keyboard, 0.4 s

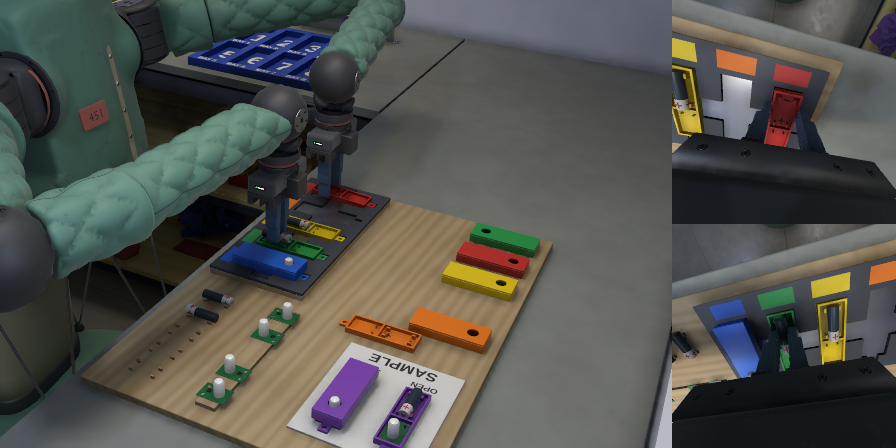R -68 709 1186, -1 100 0, 43 0 90, 13. L 18 714 1365, 0 100 0, 43 0 90, 35. Camera 1579, 2 50 86, 100 -4 0

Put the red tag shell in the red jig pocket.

R> f5 x6 L> d1 f6 x7
